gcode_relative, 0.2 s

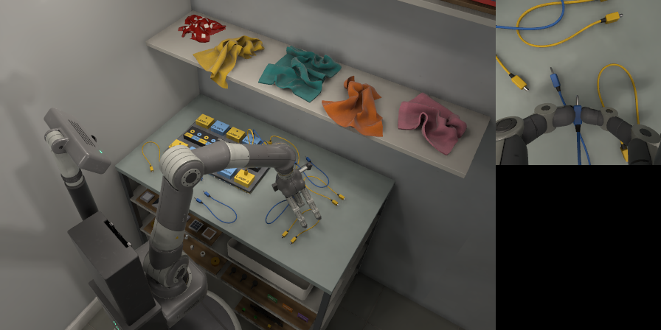R 604 -79 54, 24 -12 -96, -30 -95 4, 5, tips 0 -16 157, 30 126 155, 0 12 159, -30 126 155. Base. Camera -233 -691 1381, 46 48 -74, 73 -69 0

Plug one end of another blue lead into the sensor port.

G91 G1 X-41.8 Y10.0 Z17.9 A0.0 B1.5 C12.5 S0.0
